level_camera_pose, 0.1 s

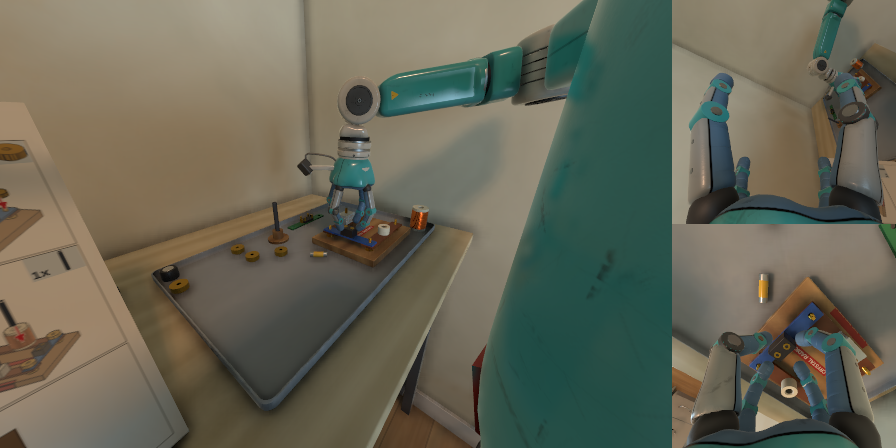R 26 181 420, -4 100 -1, 64 3 77, 38, tips 0 -26 123, 26 0 123, 0 25 123, -26 0 123. L -193 -174 86, 38 7 92, 88 29 -38, 126, tips 0 73 123, 73 0 123, 0 -73 123, -73 0 123. Base. Head -51 24. Camera 250, 0 41 91, 100 0 0
R507545355496600499564503577038t500500500i500500500m500500500r500500500 L452456272538507592588529462126t500500500i500500500m500500500r500500500 B500500500 E500500

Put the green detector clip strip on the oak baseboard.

R504540358486599495581514557038i499500500 L452456271 E501500
